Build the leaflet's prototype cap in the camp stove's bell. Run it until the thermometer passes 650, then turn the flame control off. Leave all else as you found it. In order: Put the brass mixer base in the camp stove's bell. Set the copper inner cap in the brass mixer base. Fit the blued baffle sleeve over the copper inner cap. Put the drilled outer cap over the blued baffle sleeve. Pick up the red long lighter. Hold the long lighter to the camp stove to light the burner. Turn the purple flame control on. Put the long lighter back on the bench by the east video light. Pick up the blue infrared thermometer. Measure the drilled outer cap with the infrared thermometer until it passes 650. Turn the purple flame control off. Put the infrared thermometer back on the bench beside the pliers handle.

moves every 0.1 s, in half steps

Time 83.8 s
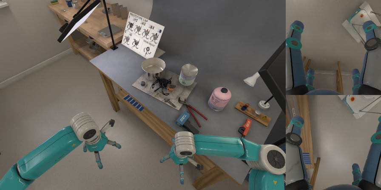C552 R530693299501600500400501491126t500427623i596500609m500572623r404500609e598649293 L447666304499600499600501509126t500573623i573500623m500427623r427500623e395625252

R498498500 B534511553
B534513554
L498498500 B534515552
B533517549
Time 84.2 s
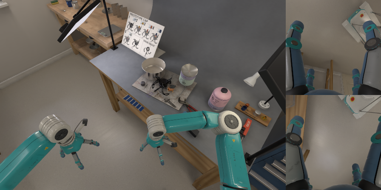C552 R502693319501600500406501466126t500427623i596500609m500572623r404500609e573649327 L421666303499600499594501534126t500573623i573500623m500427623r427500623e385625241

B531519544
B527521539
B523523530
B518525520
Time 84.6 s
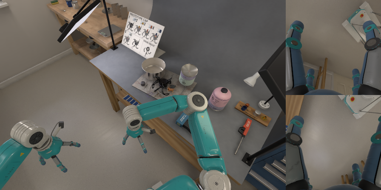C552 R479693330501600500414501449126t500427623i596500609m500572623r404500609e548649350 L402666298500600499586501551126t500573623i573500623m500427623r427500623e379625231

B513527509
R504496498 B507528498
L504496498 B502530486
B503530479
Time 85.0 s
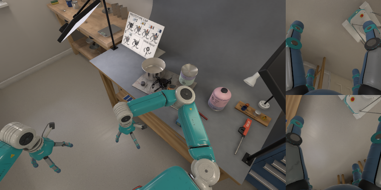C552 R472693333501600500417501445126t500427623i596500609m500572623r404500609e539649357 L397666298500600499583501555126t500573623i573500623m500427623r427500623e376625230

B510529476
B520528464
B530527452
R502500504 L501498506 B538525442
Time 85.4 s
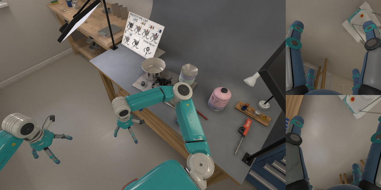C552 R469692342501600501416501446126t500427623i596500609m500572623r404500609e536649365 L392666309500600499585501553126t500573623i573500623m500427623r427500623e370625242

B545523435
R503498499 B552519430
L501500503 B557516426
B561513423
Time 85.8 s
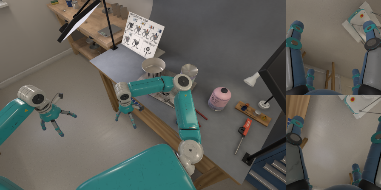C552 R469693365501600501410501457126t500427623i596500609m500572623r404500609e539649379 L389666342500600499590501543126t500573623i573500623m500427623r427500623e359625277

B562510423
B563506424
B561503426
R502498501 B558500429
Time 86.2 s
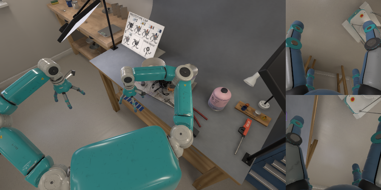C552 R473693391501600500404501472126t500427623i596500609m500572623r404500609e545649395 L391666381500600499596501528126t500573623i573500623m500427623r427500623e351625322

L502496499 B554498438
B548496451
B540494461
B532492475
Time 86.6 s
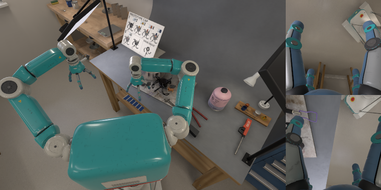C552 R483693411501600500401501487126t500427623i596500609m500572623r404500609e555649402 L400666413499600499599501513126t500573623i573500623m500427623r427500623e352625361

L501496494 B523491493
R496496496 L497496494 B512490508
hold
hold
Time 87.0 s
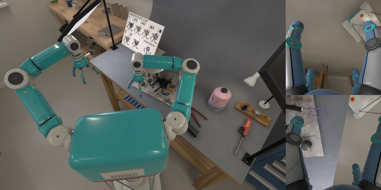C552 R484693416501600500401501489126t500427623i596500609m500572623r404500609e555649407 L401666420499600499599501511126t500573623i573500623m500427623r427500623e351625368

hold
hold
hold
hold
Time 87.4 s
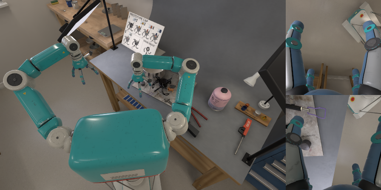C552 R484693416501600500401501489126t500427623i596500609m500572623r404500609e555649407 L401666420499600499599501511126t500573623i573500623m500427623r427500623e351625368

B500500500
E491498
E467493
E433486
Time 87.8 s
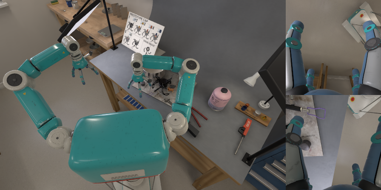C552 R484693416501600500401501489126t500427623i596500609m500572623r404500609e555649407 L401666419499600499599501511126t500573623i573500623m500427623r427500623e351625368

E401480
E378476
E369474
E377475
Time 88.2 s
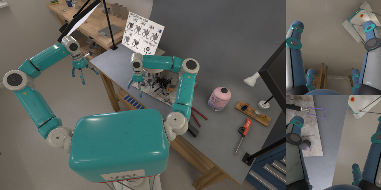C552 R484693416501600500401501489126t500427623i596500609m500572623r404500609e555649407 L401666419499600499599501511126t500573623i573500623m500427623r427500623e351625368

E399479
E434486
hold
hold
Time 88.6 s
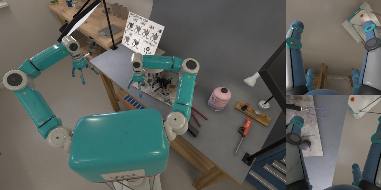C552 R484693416501600500401501489126t500427623i596500609m500572623r404500609e555649407 L401666419499600499599501511126t500573623i573500623m500427623r427500623e351625368

hold
hold
hold
hold
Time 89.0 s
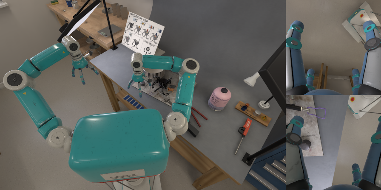C552 R484693416501600500401501489126t500427623i596500609m500572623r404500609e555649407 L401666419499600499599501511126t500573623i573500623m500427623r427500623e351625368

R534494491500508500500t500502500m500499500 L496502496t500498500i498500500m500502500r502500500
R571488483500518500500t500510500m500490500 L490506493t500490500i490500500m500510500r510500500
R598486476500524500500t500512500m500488500 L489508492t500488500i488500500m500512500r512500500
R607484472500528500500t500511500m500489500 L486510492t500489500i489500500m500511500r511500500
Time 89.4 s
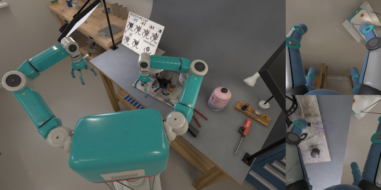C552 R497691413501600500400501500115t500436624i596500609m500564624r404500609e567648401 L399667419499600499599501511115t500564623i564500624m500436624r436500624e350625367

R610484472500532500500t500508499m500490499 L483512492t500492500i489500500m500511500r511500500
R612482473500532500500t500506500m500489500 L483512492t500494500i489500500m500511500r511500500
R613482472500534500500t500505500m500489500e590484404 L483510492t500495500i489500500m500511500r511500500
R612482470500534500500t500505500m500488500 L484510490t500495500i489500500m500511500r511500500
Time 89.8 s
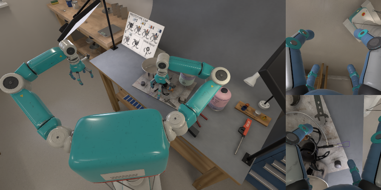C552 R522688407500600501403500525094t500445623i596500609m500552623r404500609e589646383 L395670417499600499599501511093t500555624i552500623m500448623r448500623e346627365

R612480470499536499500t500507500m500489500 L484512490t500494500i489500500m500511500r511500500
R613480472499538499500t500508500m500489500 L483512492t500492500i489500500m500511500r511500500
R612480473500540500500t500508500m500488500 L483510492t500492500i488500500m500512500r512500500
R612478473500544500500t500508500m500488500 L483510492t500491500i488500500m500512500r512500500
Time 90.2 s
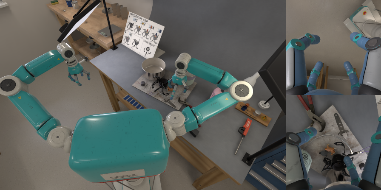C552 R547684401500600500414500552072t500453623i596500609m500539623r404500609e603644357 L392674416499600499599501511073t500547624i539500624m500461624r461500624e343629363

R613476474500546500500t500507500m500488500 L484512493t500491500i488500500m500513500r512500500
R613476477500548500500t500511500m500487500 L484512493t500489500i487500500m500513500r513500500
R615478479500552500500t500512500m500487500 L483512492t500488500i487500500m500512500r513500500
R613478480499554499500t500512500m500487500e498498425 L483512492t500487499i494500499m500506499r506500499
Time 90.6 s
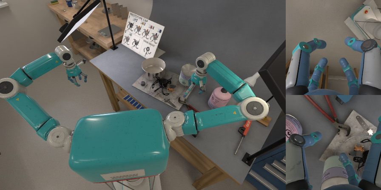C552 R572680396500600500439500579047t500465623i596500609m500525624r404500609e606642333 L388677414499600499599501511046t500535624i525500624m500475624r475500624e340630360

R612480481499556499500t500513500m500494500e496498442 L484512493t500487499i495500499m500505499r505500499
R615480484500560500500t500513500m500495499e494498452 L484510493t500497499i494500498m500506498r506500498
R616484486501562499500t500508500m500497499e494498463 L483510492t500492496i482500493m500517493r518500493
R616488486500564497500t500505497i499500500m500488495r501500500 L483512492t500496500i499500500m500501500r501500500
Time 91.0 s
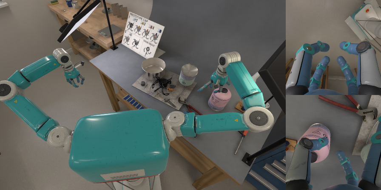C552 R597676392500600500480500598024t500480623i596500609m500517623r404500609e604641322 L384680413499600499599501511028t500524622i516500622m500483621r484500622e337632358

R615494484499564499500t500504500i501500499m500499500r499500499 L484512493t500498501
R613498486500564500500t500506498i500500499m500494497r500500499 L484512493t500500502
R615506484500564500500t500511496i499500501m500489494r501500501 L484512493t500499499i498500499m500502499r502500499
R613514480500562500500t500500499i502500498m500501500r498500498 L483512492t500491496i485500493m500515493r515500493
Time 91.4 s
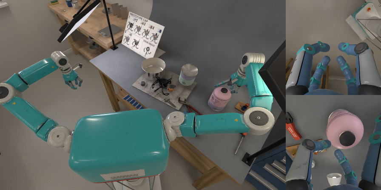C552 R622676389499600500529500596010t500486621i593500611m500510620r407500611e604640321 L381683411499600499599501511026t500521623i518500622m500482622r482500622e335634355

R612522476500560500500t500497502i503500497m500506503r497500497 L483512492t500499500i498500500m500502500r502500500
R609528473500556497500i503500497r497500497 L484510493t500495499i495500498m500505498r505500498
R606536470500552497500i503500497m500506503r497500497 L484510493t500503503i510500504m500490504r490500504
R602544466500548500500i502500498 L484512493
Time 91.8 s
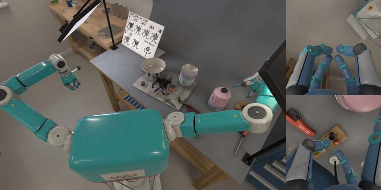C552 R646683383500600500567500575018t500484623i593500611m500515623r407500611e604640325 L377686410499600499599501511015t500517621i512500620m500488620r488500620e332635353

R596550460500542500500i502500498 L483512492
R592554456501538499500 L483512492
R589560453501534499500i502500498 L483512494
R581560453499528499500i504500496 L484510493
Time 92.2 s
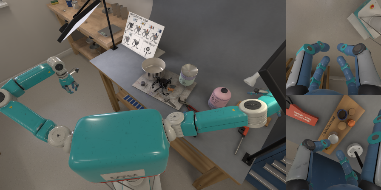C552 R666695373499600500586501552019t500483623i592500612m500516623r407500611e606644334 L373689408499600500599501511025t500519623i519500623m500481623r481500623e330637350

R562546463499520499500 L489508494
R544528473500514497500 L492504494
R532520479500510497500 L493502496
R520510489
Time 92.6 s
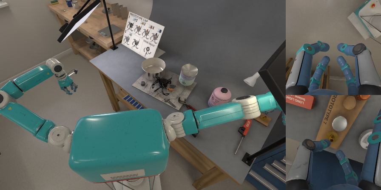C552 R677704367499600500591501541019t500483623i592500612m500516623r407500611e608652346 L371691407499600499599501511025t500519623i519500623m500481623r481500623e329638348

R508502500
L500498500
R500498497
hold
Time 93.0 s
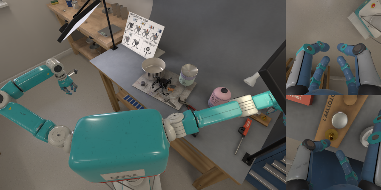C552 R678704367500600500592500540019t500483623i592500612m500516623r407500611e608656348 L371691407499600499599501511025t500519623i519500623m500481623r481500623e329638348

hold
hold
R500496497 L500496497
hold
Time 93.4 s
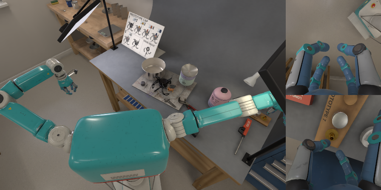C552 R678704366500600500592500540019t500483623i592500612m500516623r407500611e608655348 L371691407499600499599501511025t500519623i519500623m500481623r481500623e329638348

hold
L500496500
R500498500
R499504499
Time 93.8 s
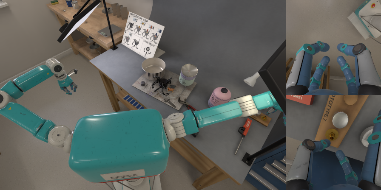C552 R678704366500600500592500540019t500483623i592500612m500516623r407500611e608655348 L371690407499600499599501511025t500519623i519500623m500481623r481500623e329638348

R497518497501502499500
R499528496
R499532496
R500532497
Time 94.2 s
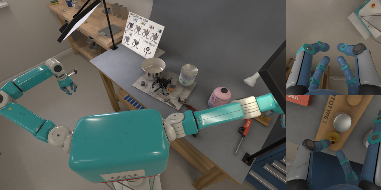C552 R678710366500600500592500540019t500483623i592500612m500516623r407500611e608652344 L371690407499600499599501511025t500519623i519500623m500481623r481500623e329638348

R499528499
R499522499
R501516499
R500512500
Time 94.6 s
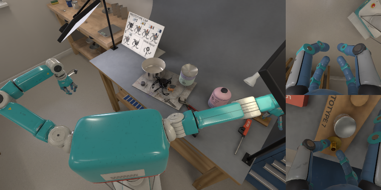C552 R677715366500600500592500540019t500483623i592500612m500516623r407500611e608653344 L371690407499600499599501511025t500519623i519500623m500481623r481500623e329638348

hold
hold
hold
hold
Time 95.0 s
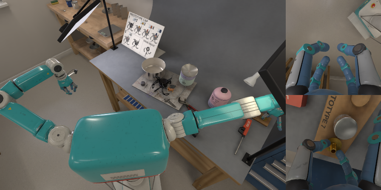C552 R677716366500600500592500540019t500483623i592500612m500516623r407500611e608653344 L371690407499600499599501511025t500519623i519500623m500481623r481500623e329638348

R501498499
R501500499
R500502500
R500502500
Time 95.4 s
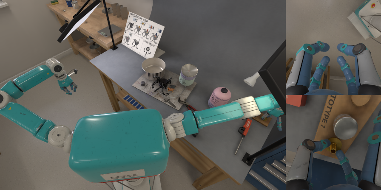C552 R678717366500600500592500540019t500483623i592500612m500516623r407500611e609654345 L371690407499600499599501511025t500519623i519500623m500481623r481500623e329638348

R500504500
R501504499
R500502497
R500498500
